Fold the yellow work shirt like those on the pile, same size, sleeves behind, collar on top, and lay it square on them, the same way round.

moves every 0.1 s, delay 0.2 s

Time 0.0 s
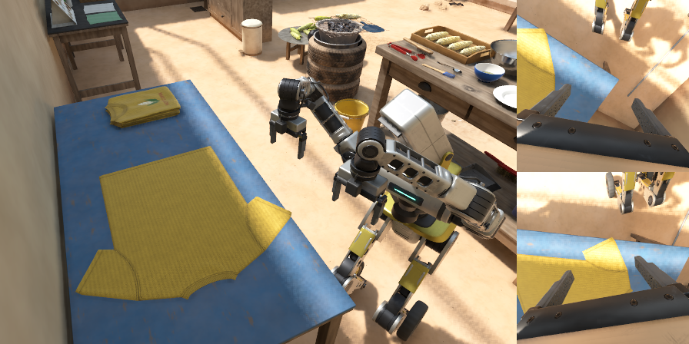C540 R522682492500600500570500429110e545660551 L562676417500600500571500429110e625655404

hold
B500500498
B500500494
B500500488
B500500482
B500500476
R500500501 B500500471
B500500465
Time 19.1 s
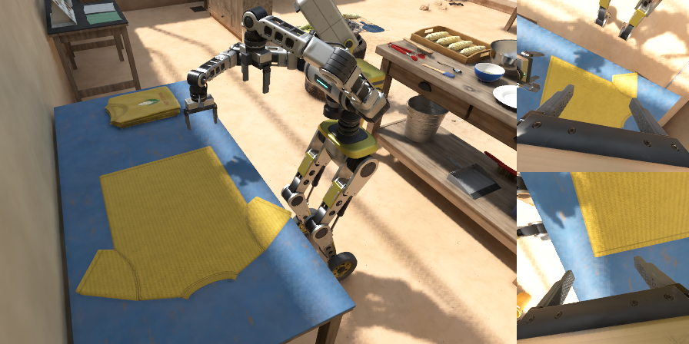C540 R438716580500600500410500457102e477661640 L497646529500600500563500423096e554609493

L511532469500483500500
R500500500500500500496 L511532471500484500496
L511532472500484500500
R500500500500500500496 L510532473500484499495
L510531474500484499500e515510483
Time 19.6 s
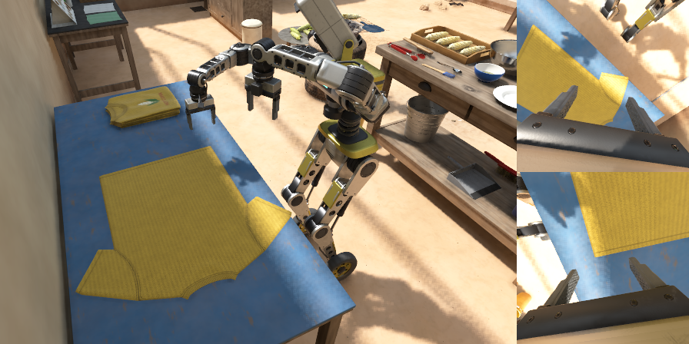C540 R438716580500600500410500457091e477661640 L503663513499600500583501445088e564615478

R500500500500500500497 L509531476500484500496e515509485
L509531477500483500500e514510486
R500500500500500500496 L508532478500483500496
L508532480500484500500
R500500500500500500496 L507531481500484500495
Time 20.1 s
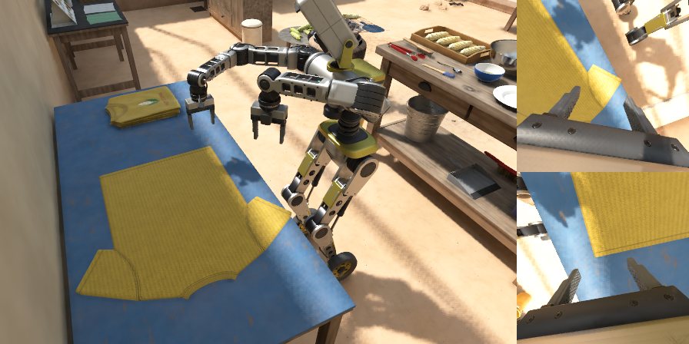C540 R438716580500600500410500457084e477661640 L507679501500600500595500470079e572621468

R500502500 L507531482500484500500
R500504500500500500497 L506531484500484500496
R500506500 L506531486500484500500
R500508500500500500496 L505531488499484500496e504516491
R500511500 L505531489499484500500e502521490
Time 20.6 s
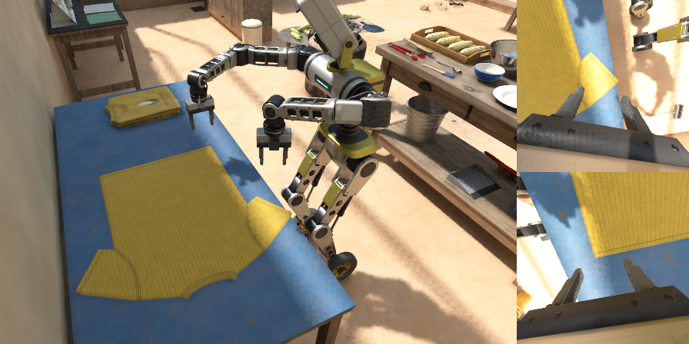C540 R438717580500600500410500457073e477662640 L511697490500600500600500503066e576629462

R500513500500500500496 L504531491500485500497
R500514500 L504531492500489500500
R500516500500500500497 L504531493500492500500e500517495
R500518500 L503531493500494500500e501519494
R500519500500499500496 L503530494500495500496e499520495
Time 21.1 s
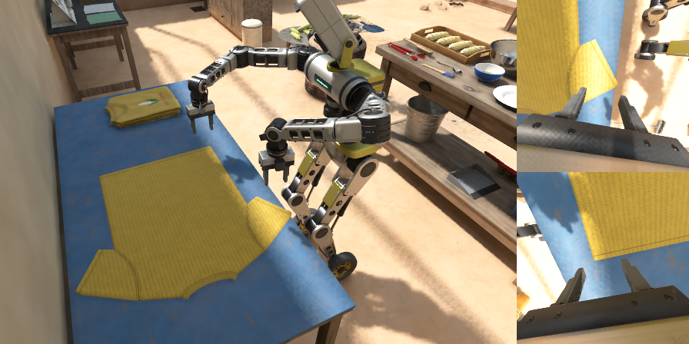C540 R438723580500600500410500457062e477664640 L514714485500600500596500529059e577638458

R500519500 L503530494500496501500e500515496
R500520500500500500497 L503529495500496500500e499515497
R500519500 L503527496500496500500e499518497
R500518500 L502524497500496500497e500517497
R500516500 L502522498500496501500
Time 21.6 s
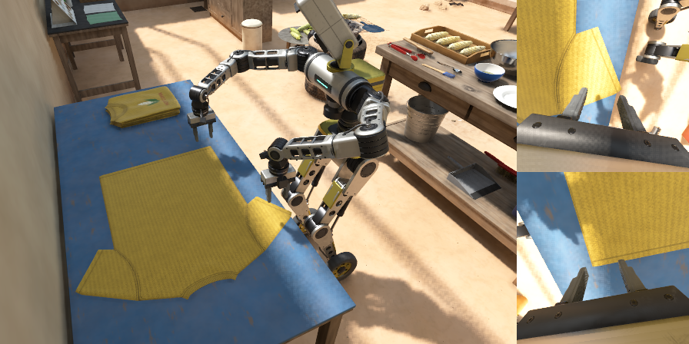C540 R438733580500600500410500456055e477669639 L515729482500600500593500536055e577647456

R500514500500500500496 L501519499500497500500
R500512500 L501516500500498500500
R500510500 L501512500500498500500
R500508500 L501509500
R500505500 L500506500500499500500
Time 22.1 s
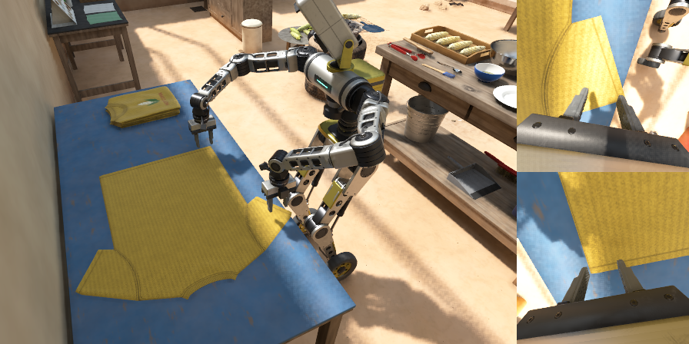C540 R438742579500600500410500456051e478672638 L516741481500600500591500542052e575654455

L500503500
hold
hold
R500502500 L500502500
R499506500 L499505500
R499509500 L499509499
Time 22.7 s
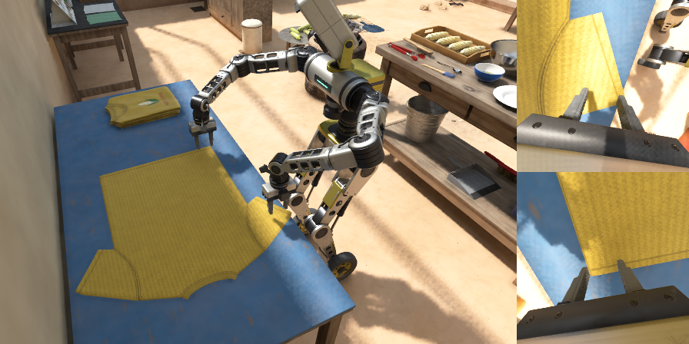C540 R438743579500600500410500456051e478673638 L516743481500600500590500544052e575655455

R499510499 L499510499
R499510499 L500511500
R500510500 L500510500
R499509500 L500509500
R499507500 L499507500
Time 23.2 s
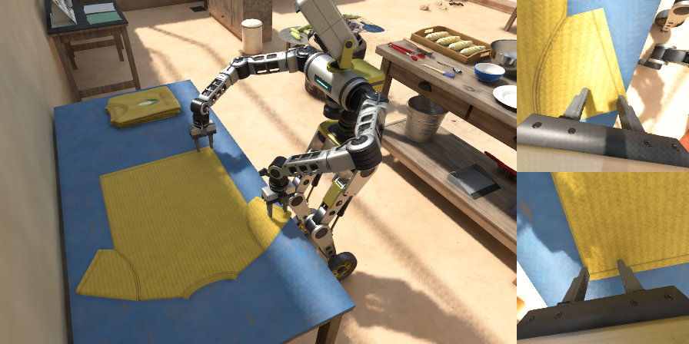C540 R437747579500600500410500456051e478676636 L516747481500600500590500544052e573657455

R499504500 L499504500
R500502500500500500497 L500502500500500500497
hold
hold
hold
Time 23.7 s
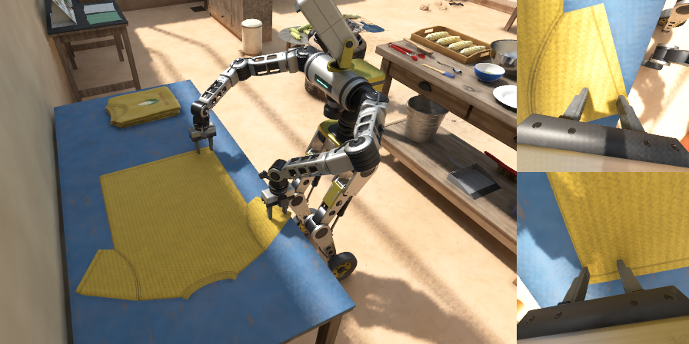C540 R437750579500600500410500456048e478677636 L516750481500600500590500544049e572658456

hold
R500502500500500500495 L500502500500500500494
hold
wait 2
R501502501501500499494 L501502500500500500495
hold
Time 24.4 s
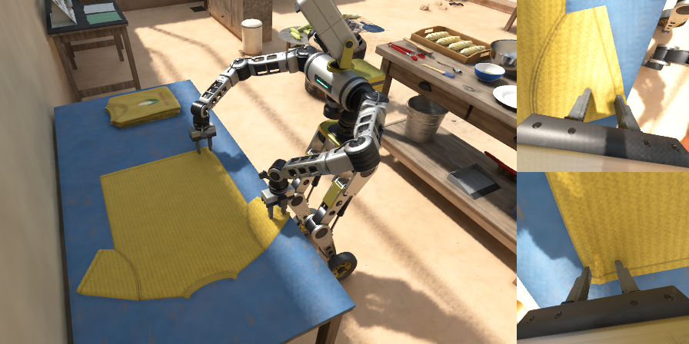C540 R437750579499600499410499456043e478677636 L516750481500600500590500544043e573658456

hold
R501502500500500500500
R501502500500500500495 L500502500500500499493
hold
hold
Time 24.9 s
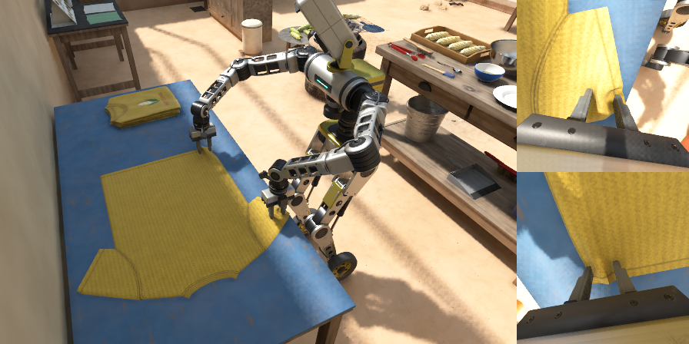C540 R437750579499600500410499456032e478677635 L516750481499600500590500544031e573658456

L501502500
R500502501500500499494 L501502500500500500495
hold
R501502501
hold
R501502501501500500494 L501502500500500500494
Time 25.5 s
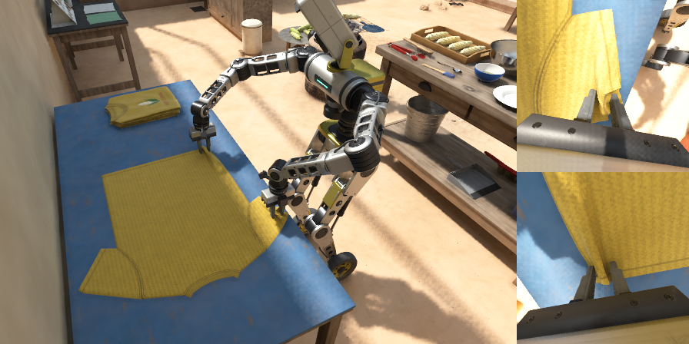C540 R437750579500600499410500456026e478677636 L516750481500600500590500544026e572658456

hold
hold
hold
R500502501500500499495 L501502500500500499495
hold
hold
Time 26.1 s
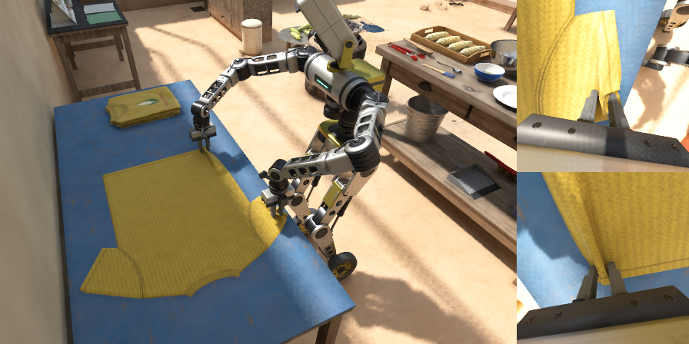C540 R437750579499600500410499456020e478677636 L516750481499600500590501544021e573658456

hold
R501502501501500500494 L500502500500500500494
hold
L501502500
hold
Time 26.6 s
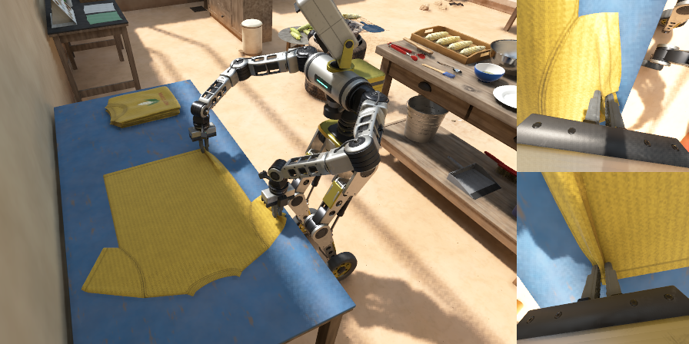C540 R437750579500600500410500456010e478677636 L516750481500600500590500544010e572658456

R500502500500500499497 L501502500500501500497
R500502501500500500497
L501502500500500499503
hold
hold
hold
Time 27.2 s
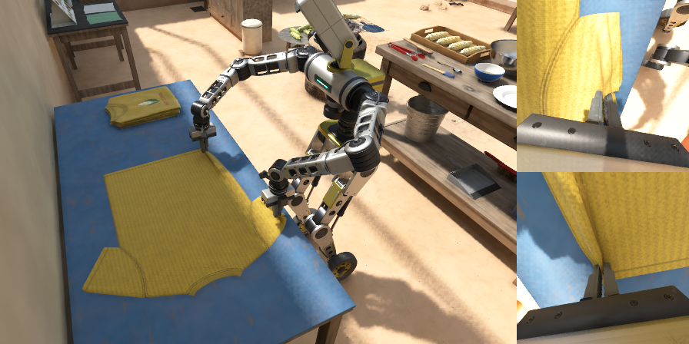C540 R437750579499600500410499456006e478677636 L516750481499600500590501543005e573658456

L501502500500500500495
hold
hold
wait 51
R503499502 L504499501
R507496504 L507496503
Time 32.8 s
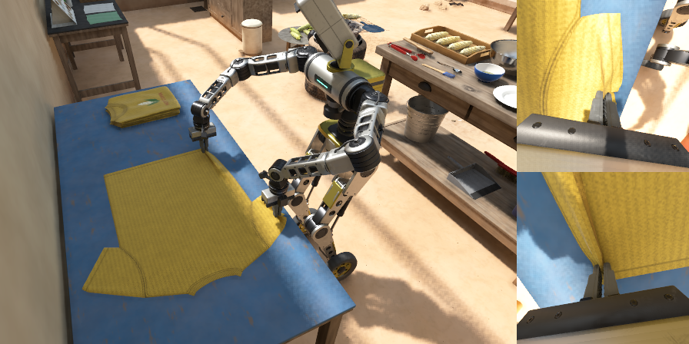C540 R437750579499600500410499456006e478677636 L516750481499600500590501544003e573658456

R511492506500501499495 L511493505e512501496
R513491506 L513491506e513501496
R515494507500500500500 L516494507e512501497
R517498508 L517498508
R517500509 L518500509
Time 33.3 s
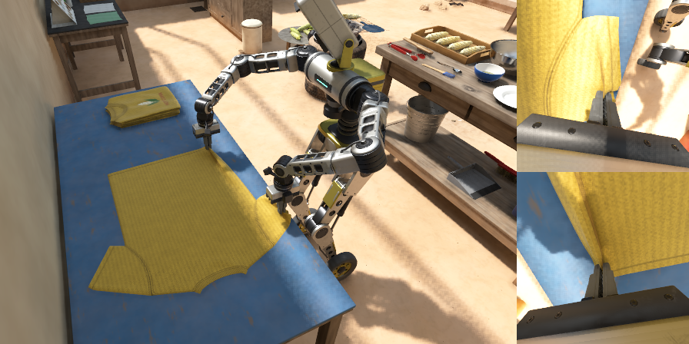C540 R442747581500600500410500457003e479675640 L521747483499600500590501544003e577658454

R517500509 L517500509
R517501509 L517500508
R517500508 L517500508
R517500508 L517500508
R517500508 L517500508
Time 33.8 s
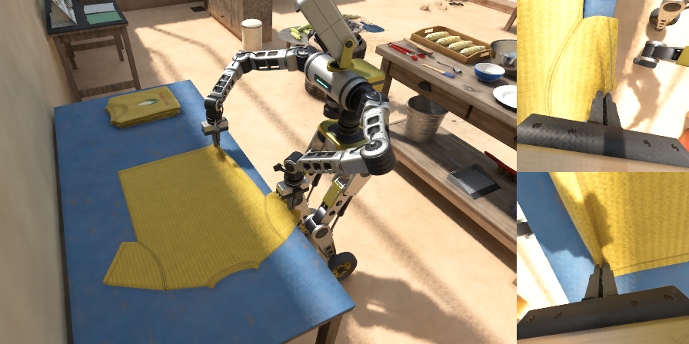C540 R451747586500600500410500456003e481674649 L530747488499600500590500544003e583659453

R516501508 L516500508e512508498
R516501508 L516501508
R515500508 L515501507
R513500507 L513500507
R510500505 L510500505
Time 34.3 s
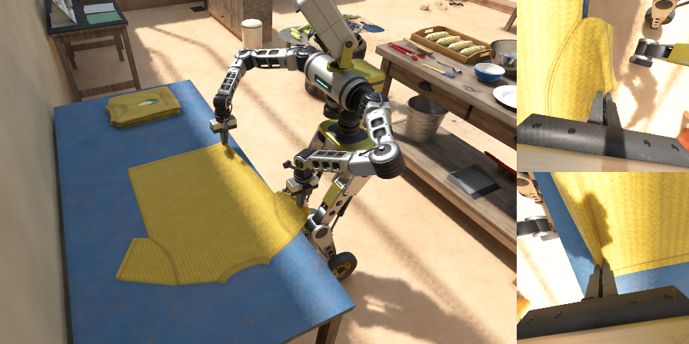C540 R460747590500600500410500456003e483674656 L539747492499600500590500544003e590661452

R507500503 L507500503
L504500502
hold
hold
hold
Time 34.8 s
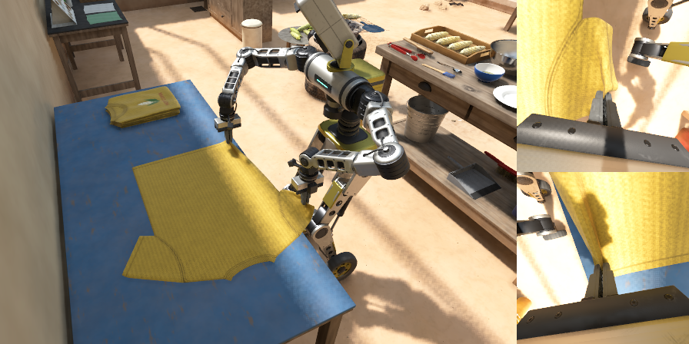C540 R464747592500600500410500456003e484674659 L543747494500600500590500544003e593662451

hold
R500500500
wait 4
R503500501 L503500501
R506500503 L506500503500500499500
R509500505 L510500504
R511500506 L512500505501500499500
R514500507 L514500507501500499500
